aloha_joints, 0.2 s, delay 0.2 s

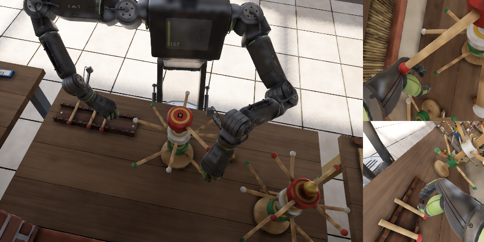R joints 51 94 -87 122 110 -41 -73, 259 -319 70, -1 -5 -100, 17 98 -5, 15, tips 15 32 124, 24 62 125, 6 61 125, -10 41 66, -21 39 60. L joints 69 24 -55 87 58 -92 -7, 555 109 224, -1 33 -94, -60 75 27, 30, tips 15 -25 125, 23 -69 125, 6 -69 125, -10 -40 66, -22 -39 59. Torso joints 425. Base. Camera 893 -45 1073, -52 3 -85, -2 100 5
[1.208, 0.416, -0.953, 1.510, 1.011, -1.605, -0.117, 0.31, 0.015, -0.025, 0.125, 0.023, -0.069, 0.125, 0.006, -0.069, 0.125, -0.010, -0.040, 0.066, -0.022, -0.039, 0.059, 0.895, 1.643, -1.513, 2.138, 1.920, -0.714, -1.265, 0.15, 0.015, 0.032, 0.124, 0.024, 0.062, 0.125, 0.006, 0.061, 0.125, -0.010, 0.041, 0.066, -0.021, 0.039, 0.060, 0.425, 0.000, 0.000, 0.000]

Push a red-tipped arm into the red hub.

[1.186, 0.419, -0.968, 1.607, 0.988, -1.628, -0.051, 0.31, 0.015, -0.025, 0.125, 0.024, -0.069, 0.126, 0.006, -0.069, 0.125, -0.010, -0.040, 0.066, -0.021, -0.039, 0.059, 0.894, 1.646, -1.514, 2.139, 1.922, -0.712, -1.269, 0.15, 0.015, 0.031, 0.124, 0.024, 0.061, 0.126, 0.007, 0.061, 0.125, -0.010, 0.041, 0.065, -0.021, 0.039, 0.059, 0.425, 0.000, 0.000, -0.001]
